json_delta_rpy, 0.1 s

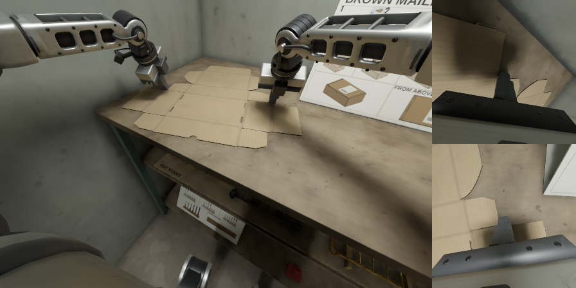R 622 13 16, 44 4 -90, 10 -100 0, 0. L 585 397 15, 44 5 -90, 89 8 44, 0. Base. Head 20 45. Camera 116 28 278, 67 24 -70, 34 -94 0

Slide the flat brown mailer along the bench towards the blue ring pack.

{"right": {"position": {"x": -16.3, "y": -4.9, "z": 0.1}, "rotation": {"roll": -0.1, "pitch": 0.1, "yaw": -1.7}}, "left": {"position": {"x": -4.7, "y": -4.4, "z": -0.7}, "rotation": {"roll": 0.1, "pitch": -0.2, "yaw": -1.8}}}
